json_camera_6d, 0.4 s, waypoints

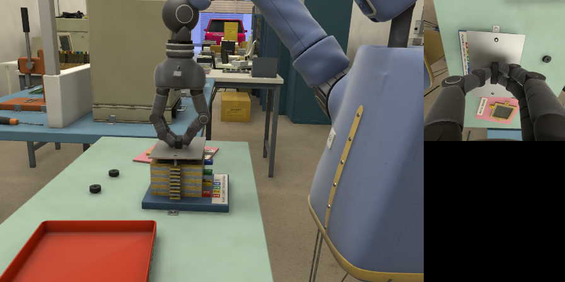R -74 -10 849, -3 96 29, -100 -4 3, 9, tips 0 -16 175, 15 15 177, -15 15 177. Base. Camera 379, 3 -96 -29
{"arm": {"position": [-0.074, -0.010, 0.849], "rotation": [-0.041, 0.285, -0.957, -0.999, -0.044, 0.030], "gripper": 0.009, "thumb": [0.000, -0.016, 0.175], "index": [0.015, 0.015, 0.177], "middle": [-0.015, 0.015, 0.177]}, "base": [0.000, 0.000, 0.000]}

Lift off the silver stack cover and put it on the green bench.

{"arm": {"position": [-0.057, -0.027, 0.801], "rotation": [-0.041, 0.286, -0.957, -0.999, -0.044, 0.030], "gripper": 0.000, "thumb": [0.000, 0.009, 0.162], "index": [0.015, -0.006, 0.168], "middle": [-0.015, -0.006, 0.168]}, "base": [0.000, 0.000, 0.000]}
